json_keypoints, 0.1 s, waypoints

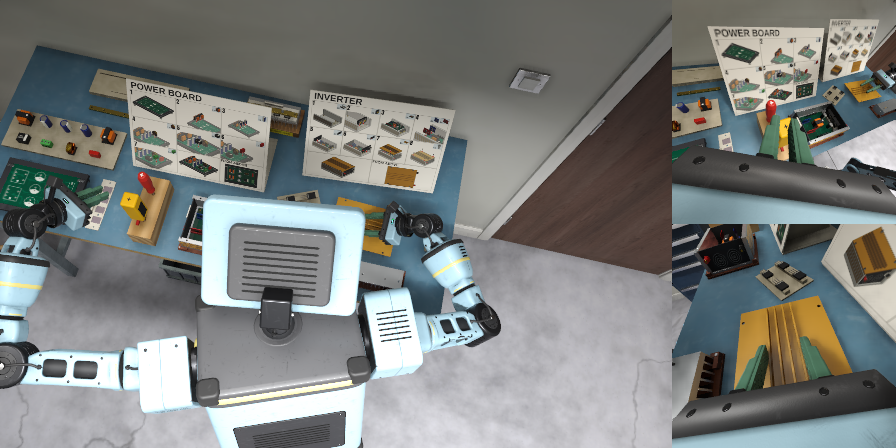R 436 -295 38, 32 75 -58, 92 -39 0, 45. L 509 403 319, 52 -63 -57, -77 -63 0, 13. Base. Camera -147 -10 1738, 33 -11 -94, -15 -99 6
{"right": {"points": [397.7, -385.1, 107.1, 406.4, -282.5, 37.6, 465.8, -307.8, 37.6]}, "left": {"points": [446.5, 478.8, 387.2, 496.3, 392.2, 318.7, 521.8, 413.2, 318.7]}, "base": [0.0, 0.0, 0.000]}

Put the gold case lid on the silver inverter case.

{"right": {"points": [396.8, -381.3, 147.2, 410.2, -280.2, 78.3, 460.6, -301.3, 78.8]}, "left": {"points": [445.8, 477.8, 387.5, 495.8, 391.5, 318.7, 521.3, 412.6, 318.7]}, "base": [0.0, -0.3, 0.000]}
